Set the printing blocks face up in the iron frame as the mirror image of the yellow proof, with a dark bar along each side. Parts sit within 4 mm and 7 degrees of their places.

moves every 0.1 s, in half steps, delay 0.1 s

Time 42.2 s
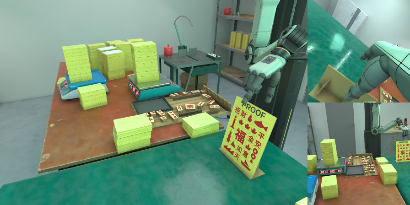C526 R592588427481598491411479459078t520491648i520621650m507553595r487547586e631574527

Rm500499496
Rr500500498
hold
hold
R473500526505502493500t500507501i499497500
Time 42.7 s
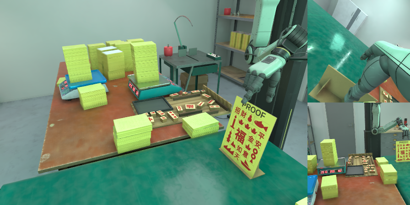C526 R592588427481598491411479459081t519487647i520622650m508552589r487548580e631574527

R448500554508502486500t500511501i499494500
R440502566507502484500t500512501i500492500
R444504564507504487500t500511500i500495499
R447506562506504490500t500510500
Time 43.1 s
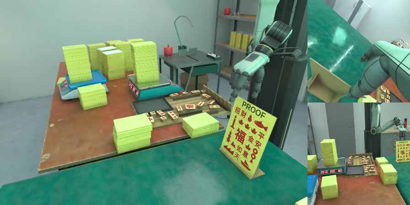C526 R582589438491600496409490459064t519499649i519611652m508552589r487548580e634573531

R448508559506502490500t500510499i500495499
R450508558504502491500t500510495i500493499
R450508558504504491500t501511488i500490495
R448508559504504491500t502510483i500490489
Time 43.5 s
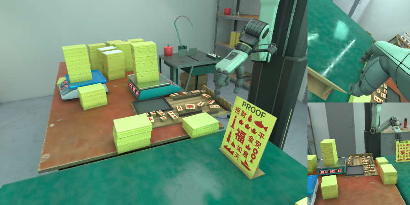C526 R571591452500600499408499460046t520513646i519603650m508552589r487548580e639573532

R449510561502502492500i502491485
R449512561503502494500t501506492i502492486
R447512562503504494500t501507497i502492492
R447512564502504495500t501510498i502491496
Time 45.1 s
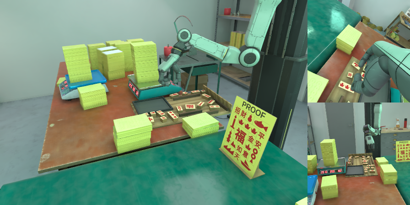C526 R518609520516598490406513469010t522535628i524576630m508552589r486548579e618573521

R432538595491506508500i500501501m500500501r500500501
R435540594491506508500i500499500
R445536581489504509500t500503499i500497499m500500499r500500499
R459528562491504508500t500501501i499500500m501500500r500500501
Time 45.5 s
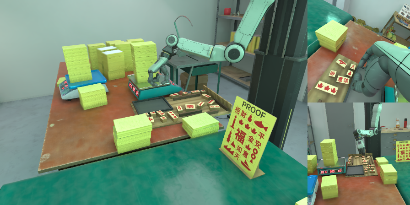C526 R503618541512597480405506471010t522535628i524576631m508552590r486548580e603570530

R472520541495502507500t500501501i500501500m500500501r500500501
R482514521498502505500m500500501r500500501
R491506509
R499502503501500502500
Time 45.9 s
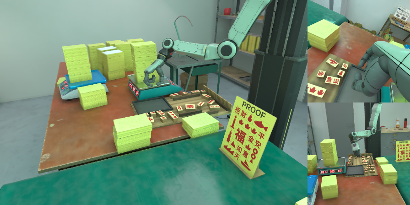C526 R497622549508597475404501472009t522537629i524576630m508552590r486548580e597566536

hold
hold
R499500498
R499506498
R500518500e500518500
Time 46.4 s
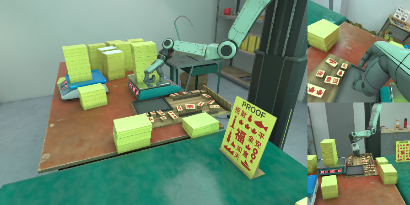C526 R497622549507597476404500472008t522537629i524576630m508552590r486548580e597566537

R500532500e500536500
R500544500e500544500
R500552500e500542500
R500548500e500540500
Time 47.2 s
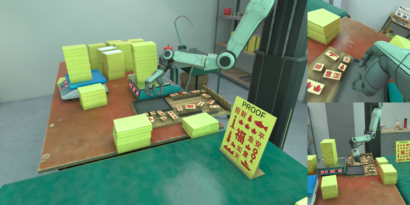C526 R497639549507597476404500472008t522537629i524576630m508552590r486548580e597582537

R500536500e500540500
R500526500e500540500
Re500524500
hold
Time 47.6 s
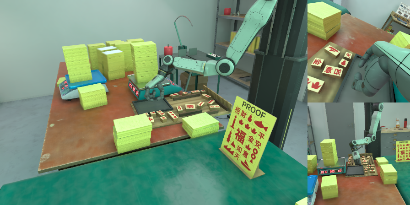C526 R497647549507597476404500472008t522537629i524576630m508552590r486548580e597591537

hold
R500502500
hold
R499504498
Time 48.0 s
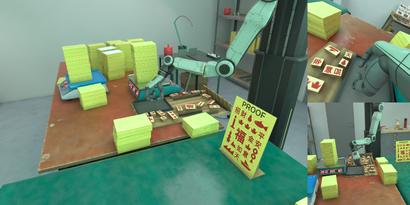C526 R497647549507597476404500472008t522537629i524576630m508552590r486548580e597591536

R499532494
R498564492
R498566492498500501500
R498550492
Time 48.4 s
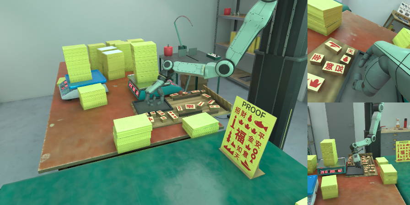C526 R497656548508597475404500472008t522537629i524576630m508552590r486548580e596591536

R499532494
R500520496
R502510492
R506502485500500500500
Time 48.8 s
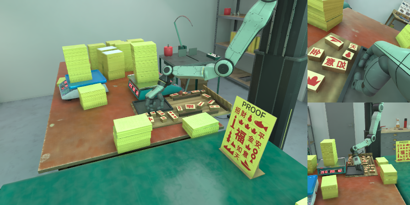C526 R496663546507597475404500472008t522537629i524576630m508552590r486548580e595591537

R507500480
R507500475
R509500472
R510500469t502500500
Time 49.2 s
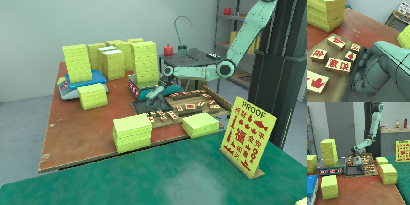C526 R497663543507597475404500472009t521537629i523576630m508552590r486548580e597592535

R510500469
R510500469
R509500475t503500500
R508500477t504500500
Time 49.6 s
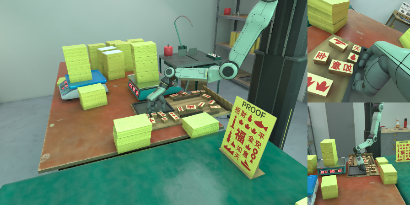C526 R499663538507597475404500472009t520537629i523576630m508552590r486548580e600593532

R505500481
hold
R503500496t505500500
R499498503i500500501
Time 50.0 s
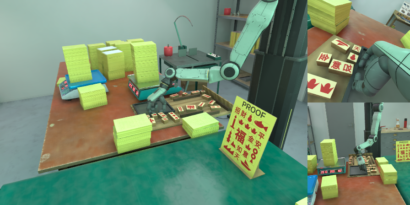C526 R499663536507597475404500472009t521536629i524576630m508552590r486548580e601594531

R499480503
R501458502i499500500
R501454502t499500500i500500499
R501460502t498500500
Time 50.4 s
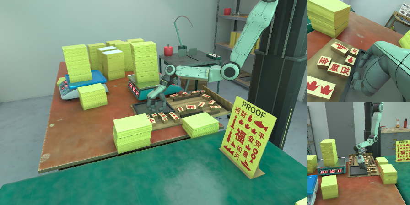C526 R499657537507597475404499472009t525536629i523576631m508552590r486548580e601594531

R500478500t497500500
R498494501
Rt499500500
R500500500
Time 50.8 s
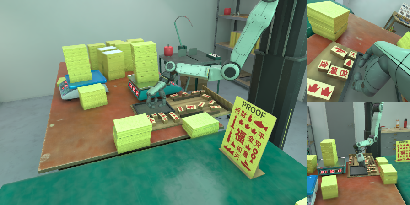C526 R499653537507597475404500472009t522537629i524576630m508552590r486548580e602594531

R500496496499500498500
R496474468488494486500
R491448439474486471500
R486430418468482459500
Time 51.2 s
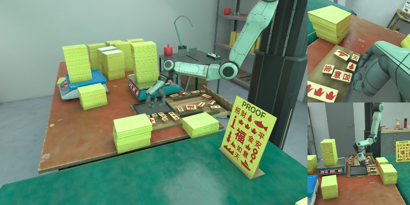C526 R499649532515594469405505469009t522537629i524576630m508552590r486548580e599593532

R487422407464482452500
R486420402464486449500
R488420401469490449500
R491430415476492456500
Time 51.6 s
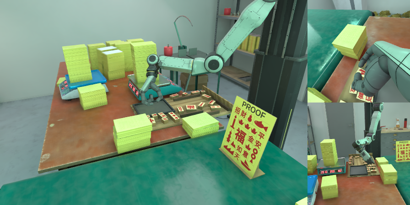C526 R498631511550571451416527454009t522537629i524576630m508552590r486548580e579583534

R494444432482494464500
R497462454488498475500
R496478472492500486500
R499490487496500493500
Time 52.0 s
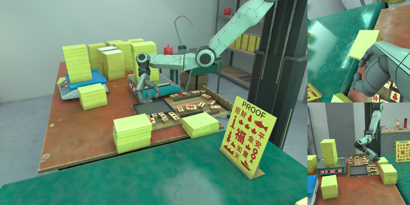C526 R497620497567551446426541447009t522537629i524576630m508552590r486548580e566574532

hold
hold
hold
R500488500
R500478500
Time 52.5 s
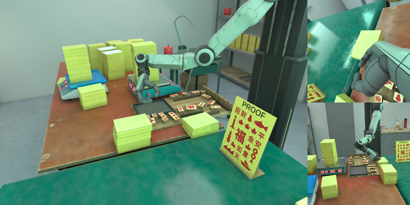C526 R497619496568550446427542446009t522537629i524576630m508552590r486548580e565573531

R500484500
hold
hold
B499500500
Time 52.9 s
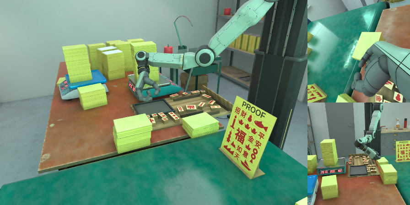C526 R497616496568550445426542447009t522537629i524576630m508552590r486548580e565574531

B492500500
B480500500
B467500500
B457500501
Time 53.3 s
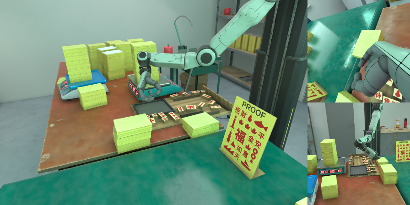C526 R501617499568549446427542447009t522537629i524576630m508552590r486548580e568574533

B452500501
B452500501
B456500501
B464500501
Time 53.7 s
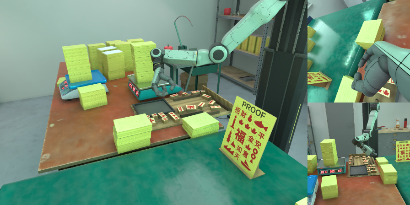C526 R520616511568550446426541446009t522537629i524576630m508552590r486548580e585574544

B476500500
B490500500
hold
hold
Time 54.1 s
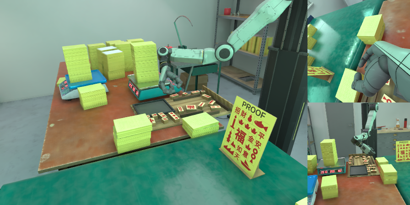C526 R528615516567550445426541446009t522537629i524576630m508552590r486548580e595574550

R510510501506508506500 B500500500
R525512509511518512500
R534512511512520514500
R530514508511520515500
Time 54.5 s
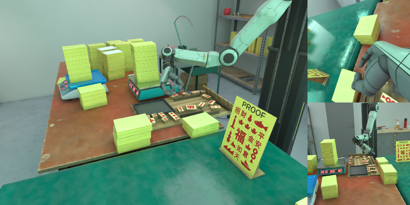C526 R530618516560557443420540455009t522537629i524576630m508552590r486548580e602580549

R528520505511522512500
R532524505516526512500
R539524508519530513500
R544524510519532514500
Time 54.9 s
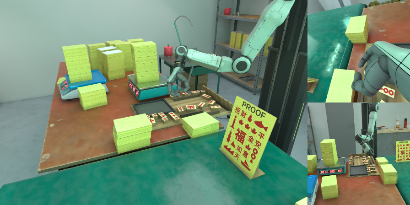C526 R536623518542569441409535476009t522537629i524576630m508552590r486548580e620590546

R549526509523536512500
R551532508525542511500
R551536508526546510500
R555538508529550507500
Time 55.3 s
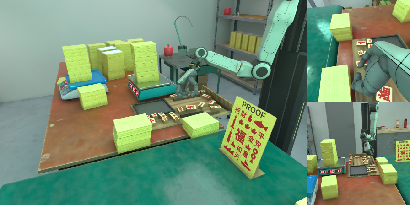C526 R546630520517582445404527511009t522537629i524576630m508552590r486548580e645598541

R558538509528552505500
R553536509524550502500
R550536507523548501500
R545536507522546499500
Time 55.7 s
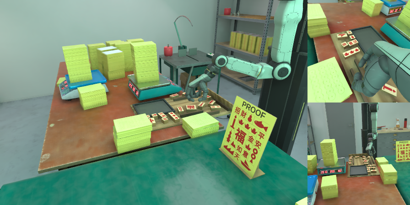C526 R557638523495592461416517551009t522537629i524576630m508552590r486548580e670599538

R544536505521546497500
R545536507519550494500
R546538509519552494500
R543538508518550495500
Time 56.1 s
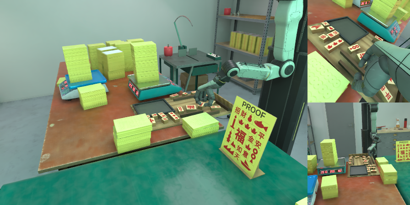C526 R567646526486597479441509580009t522537629i524576630m508552590r486548580e677598543

R540534505515546494500
R532528505510540494500
R523520503507528496500
R515512503504518495500
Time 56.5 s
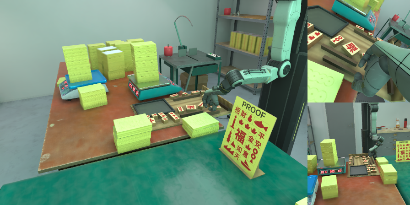C526 R575653528483598494470501596009t522537629i524576630m508552590r486548580e673598545

R507506501
hold
hold
R496500505
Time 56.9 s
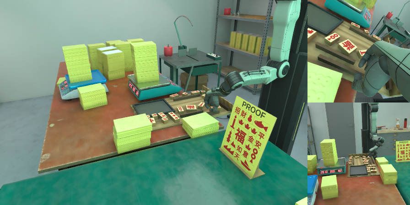C526 R576654528485599496476500597009t522537629i524576630m508552590r486548580e671598544

R493500508499502498500
R497500506
hold
hold
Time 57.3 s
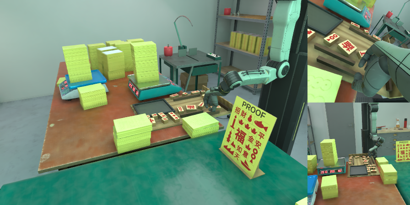C526 R575654529486599496477500597009t522537629i524576630m508552590r486548580e671598543

hold
R499514498501500502500
R497530499
R498532501
R500524500
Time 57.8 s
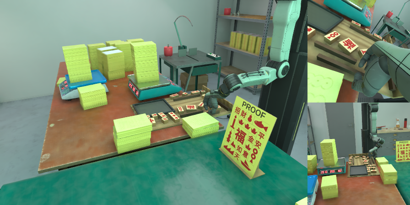C526 R575658529485599497477500597009t522537629i524576630m508552590r486548580e671598543

R502518499
R500512500
hold
hold
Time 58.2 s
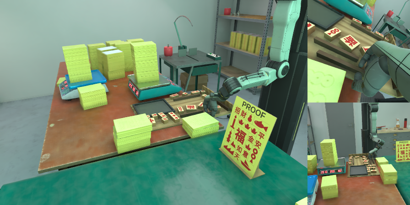C526 R575662529485599497476500597009t522537629i524576630m508552590r486548580e671598543

Rt500501500i500499500
Rt500504500i500495500
hold
Rt500503500i501495500
Ri501495500
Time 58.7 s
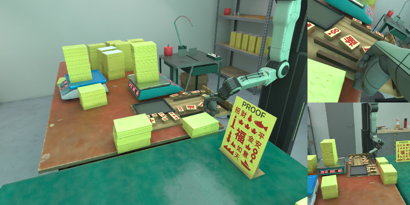C526 R575661529485599496476500597003t522540629i524572630m508552590r486548580e671598543

Rt500502500i501495500
Rt500503500i500498500
Rt500502499i500498499m500500499r500500499
Rt501505497i501495497m500499496r500500496
